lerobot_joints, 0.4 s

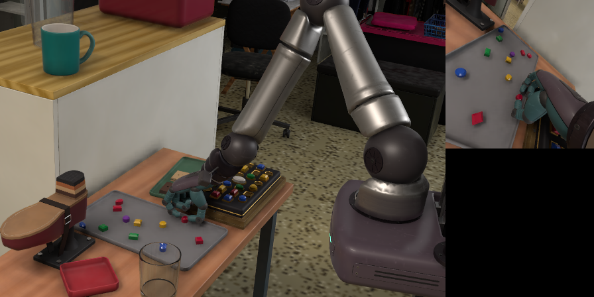R joints 50 49 32 122 28 -26 -49, 481 -134 788, 0 0 -100, 96 -27 0, 10, tips 18 29 107, 18 65 108, 6 43 74, -10 40 66, -22 39 60. Torso joints 664. Camera 209 1179 1584, 13 -90 -41, -98 -18 8
{"j1.pos": 49.6, "j2.pos": 49.3, "j3.pos": 32.1, "j4.pos": 122.0, "j5.pos": 28.2, "j6.pos": -26.3, "j7.pos": -49.2, "grip.pos": 11, "thumb_x.pos": 17.6, "thumb_y.pos": 28.9, "thumb_z.pos": 106.7, "index_x.pos": 17.8, "index_y.pos": 64.9, "index_z.pos": 107.8, "middle_x.pos": 6.3, "middle_y.pos": 43.5, "middle_z.pos": 74.0, "ring_x.pos": -10.2, "ring_y.pos": 40.5, "ring_z.pos": 66.1, "little_x.pos": -21.5, "little_y.pos": 38.9, "little_z.pos": 59.8, "t1.pos": 664.0}

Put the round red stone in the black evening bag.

{"j1.pos": 49.7, "j2.pos": 49.9, "j3.pos": 32.1, "j4.pos": 121.9, "j5.pos": 27.8, "j6.pos": -26.7, "j7.pos": -49.0, "grip.pos": 6, "thumb_x.pos": 17.6, "thumb_y.pos": 30.0, "thumb_z.pos": 106.7, "index_x.pos": 17.8, "index_y.pos": 59.9, "index_z.pos": 107.8, "middle_x.pos": 6.3, "middle_y.pos": 43.5, "middle_z.pos": 73.8, "ring_x.pos": -10.2, "ring_y.pos": 40.5, "ring_z.pos": 66.2, "little_x.pos": -21.0, "little_y.pos": 39.0, "little_z.pos": 59.2, "t1.pos": 664.0}
